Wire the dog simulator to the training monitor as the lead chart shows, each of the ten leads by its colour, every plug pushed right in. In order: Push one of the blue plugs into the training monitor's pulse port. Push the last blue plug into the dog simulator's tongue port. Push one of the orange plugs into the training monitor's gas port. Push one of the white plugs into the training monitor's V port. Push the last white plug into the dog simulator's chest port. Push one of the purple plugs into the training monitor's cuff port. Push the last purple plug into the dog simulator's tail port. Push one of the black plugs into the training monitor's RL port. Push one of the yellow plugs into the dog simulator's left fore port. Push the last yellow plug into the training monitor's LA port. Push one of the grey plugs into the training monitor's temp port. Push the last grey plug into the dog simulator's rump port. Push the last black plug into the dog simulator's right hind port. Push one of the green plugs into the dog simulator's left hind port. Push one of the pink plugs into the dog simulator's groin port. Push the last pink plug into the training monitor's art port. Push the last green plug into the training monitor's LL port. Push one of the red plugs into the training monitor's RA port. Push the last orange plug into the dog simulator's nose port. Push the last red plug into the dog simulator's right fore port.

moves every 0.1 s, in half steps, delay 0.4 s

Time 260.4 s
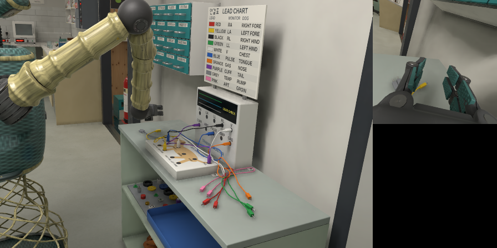C516 R464607668524528593597490478051e459492547

R512536514500500500503
R508522504500500500500
R502514500
hold
hold
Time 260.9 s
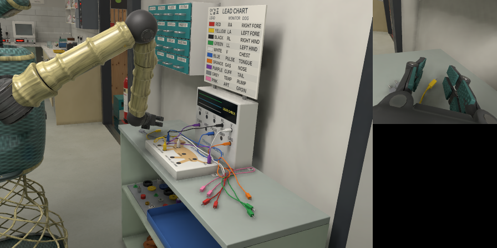C516 R466621677530532590595500468053e462501562

R500500500
hold
hold
hold
R498498502500502500473
R500502504500506500500
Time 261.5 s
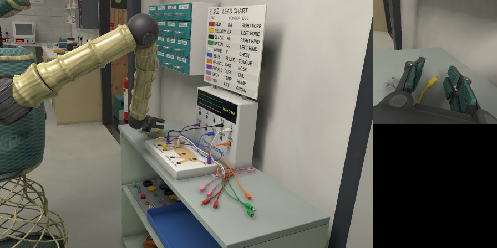C516 R466623677530532590595500468054e463503563

R502506506500510500500
R502506508500512500500
R500508508500512498500
R500508504
R500510502
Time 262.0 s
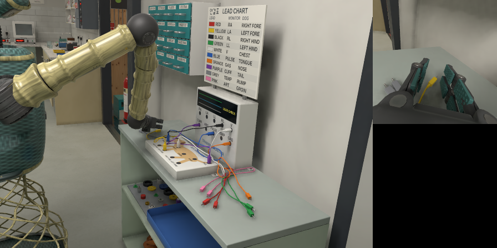C516 R466624678534532588593500464027e462503566

R500510500
R498510500
R498508500
R500508500e504510500
R500510500e506510498
